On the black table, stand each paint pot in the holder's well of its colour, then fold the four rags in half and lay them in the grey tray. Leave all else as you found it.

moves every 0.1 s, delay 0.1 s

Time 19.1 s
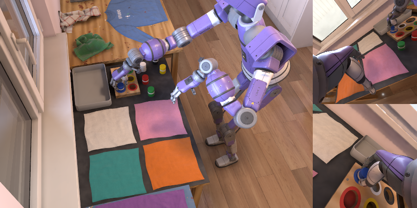C551 R448839556500600500404500473034t515520625i524569626m506570626r490540565e537785599 L535803506500600500596500527096t515512623i521394624m504394625r488393622e600787458

Rt500498500i500502500m500502500
Rt500497500i500503501m500503500
Rt500496500i500506500m500504500
Rt500493500i500510500m500508500r500500501
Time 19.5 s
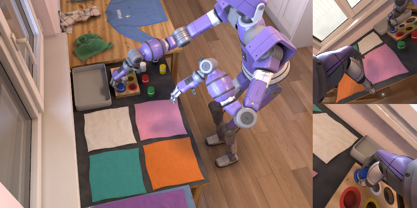C551 R448839556500600500404500473038t515518625i524571626m506572626r490540565e537785599 L535803506500600500596500527096t515512623i521394624m504394625r488393622e600787458

Rt500495500
hold
Rt500500499
hold
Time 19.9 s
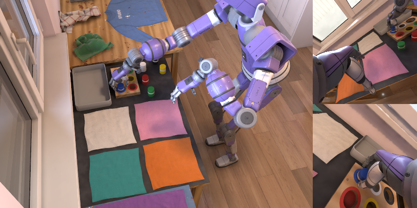C551 R448839556500600500404500473052t515513624i524581626m506580626r490540566e537785599 L535803506500600500596500527096t515512623i521394624m504394625r488393622e600787458

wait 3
R500499500
R500496500
R500491501
R500484500
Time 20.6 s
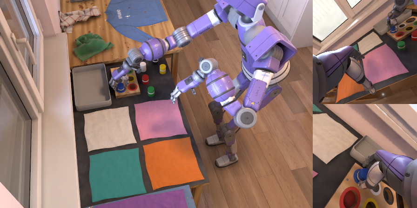C551 R448838556500600500404500473052t515513624i524581626m506580626r490540566e537785599 L535803506500600500596500527096t515512623i521394624m504394625r488393622e600787458

R501477501
R502470503
R506472510
R513480519
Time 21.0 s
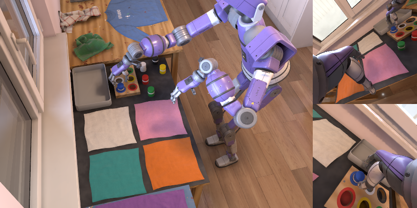C551 R449828557500600500404500473052t515513624i524581626m506580626r490540566e537785601 L535803506500600500596500527096t515512623i521394624m504394625r488393622e600787458

R519491527
R521498530
R522500532
R523501531
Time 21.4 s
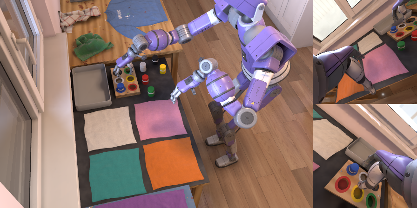C551 R458825569499600500404499473052t515513624i524581626m506580626r490540566e542793616 L535803506500600500596500527096t515512623i521394624m504394625r488393622e600787458

R522500531
R522500531
R521500532
R521501531
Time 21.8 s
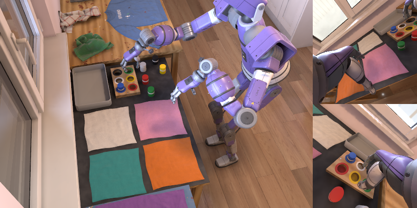C551 R466824580499600500404499473052t515513624i524581626m506580626r490540566e548797625 L535803506500600500596500527096t515512623i521394624m504394625r488393622e600787458

R522501532
R522500531
R521502530
R519507528
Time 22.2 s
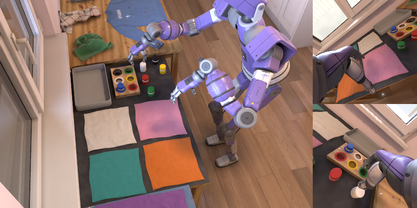C551 R476825594499600500404499473052t515513624i524581626m506580626r490540566e559799641 L535803506500600500596500527096t515512623i521394624m504394625r488393622e600787458

R516516523
R510526515
R504531506
R500529501
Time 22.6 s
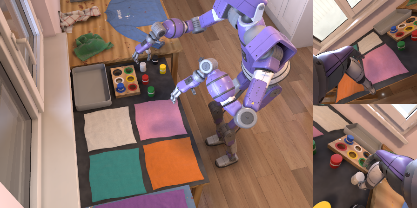C551 R480834601500600500404500473052t515513624i524581626m506580626r490540566e566801646 L535803506500600500596500527096t515512623i521394624m504394625r488393622e600787458

R500522500
R500515500
R500508500
hold
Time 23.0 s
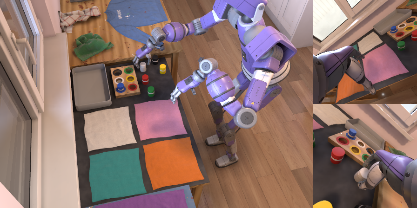C551 R480840601500600500404500473052t515513624i524581626m506580626r490540566e568803645 L535803506500600500596500527096t515512623i521394624m504394625r488393622e600787458

hold
hold
Rt500505501i500495500m500494500
Rt500511501i500489500
Rt500505500i500494499m500494499
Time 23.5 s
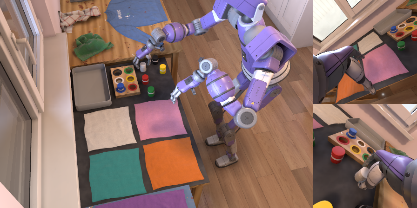C551 R480841601500600500404500473047t515516625i524578626m506577626r490540566e568803645 L535803506500600500596500527096t515512623i521394624m504394625r488393622e600787458

Rt500505500i500494500m500494500
Rt500502499m500498499
Rt501507498i499495499m500497499r500501498
Rr500500497
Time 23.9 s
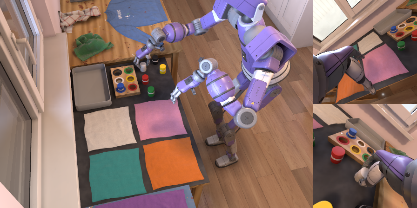C551 R480841601500600500404500473034t515522624i524571626m506572625r490540566e568803645 L535803506500600500596500527096t515512623i521394624m504394625r488393622e600787458

Rt500507499i499496499m500497499r500500497
Rr500500497
Rr500500497
Rr500500497
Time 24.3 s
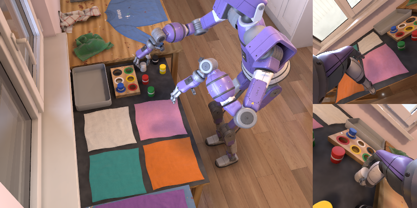C551 R480841601500600500404500473033t515523624i524570625m506571625r490540561e568803645 L535803506500600500596500527096t515512623i521394624m504394625r488393622e600787458

hold
Rm500497500r500501498
R500499499
R500496500
R500490500r500501499
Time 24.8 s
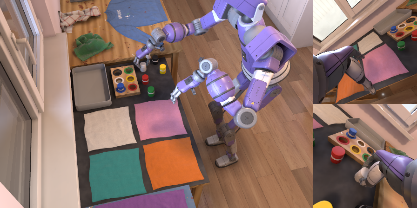C551 R480841601500600500404500473033t515523624i524570625m506571625r490541558e568803645 L535803506500600500596500527096t515512623i521394624m504394625r488393622e600787458

R500483500
R500475500
R500469500e490490507
R498464498
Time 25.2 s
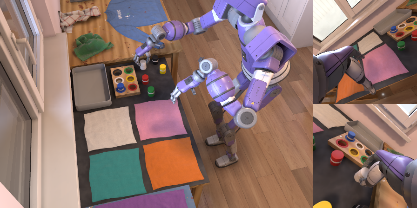C551 R480833601500600500404500473033t515523624i524570625m506571625r490542558e565800647 L535803506500600500596500527096t515512623i521394624m504394625r488393622e600787458

R494464495
R487470490
R478482483
R472493477
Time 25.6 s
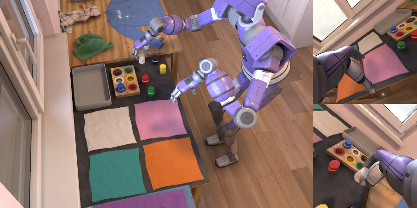C551 R478821599500600500404500473033t515523624i524570625m506571625r490542558e560797646 L535803506500600500596500527096t515512623i521394624m504394625r488393622e600787458

R470499475
R469500475
R470500476
R469499476
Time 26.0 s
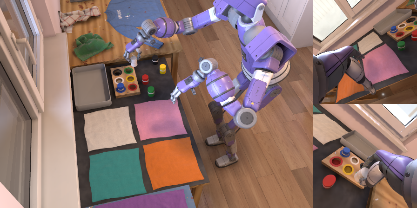C551 R466819590501600500404500473033t515523624i524570625m506571625r490542558e549795634 L535803506500600500596500528096t515512623i521394624m504394625r488393622e600787458

R469499475
R470501476
R471503476
R474509479
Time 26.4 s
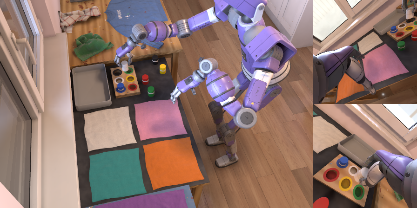C551 R452819579501600500404501473033t515523624i524570625m506571625r490542558e538787618 L535803506500600500596500528096t515512623i521394624m504394625r488393622e600787458

R480519485
R489528492
R495529497
R499523499
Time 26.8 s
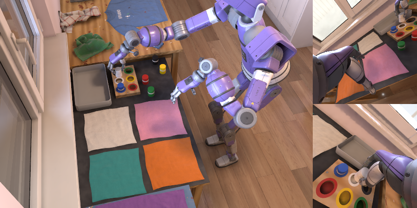C551 R445827573501600500404501473033t515523624i524570625m506571625r490542558e535784610 L534803506500600500596500527096t515512623i521394624m504394625r488393622e600787458

R500515501
R501508500
hold
R500501500
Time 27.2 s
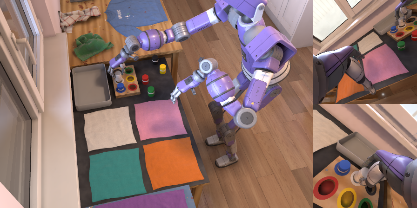C551 R444833573500600500404500473033t515523624i524570625m506571625r490542558e536785610 L535803506500600500596500527096t515512623i521394624m504394625r488393622e600787458

R500500500
hold
R500500500
R500501500
R500503500
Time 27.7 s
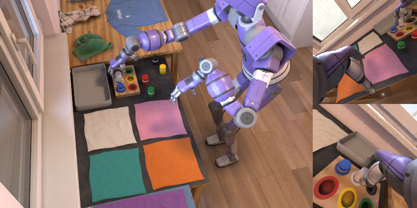C551 R444833573500600500404500473033t515523624i524570625m506571625r490542558e536785610 L535803506500600500596500527096t515512623i521394624m504394625r488393622e600787458

R500504500
R500505500
R500505500
R500506500
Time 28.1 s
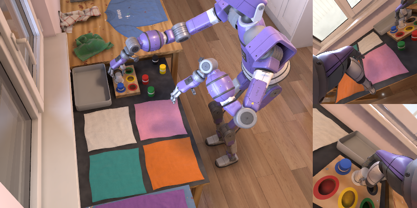C551 R444835573500600500404500473033t515523624i524570625m506571625r490542558e536786609 L535803506500600500596500527096t515512623i521394624m504394625r488393622e600787458

R500506500
R500505500
R500505500
R500505500t500506499i500497499m500496498
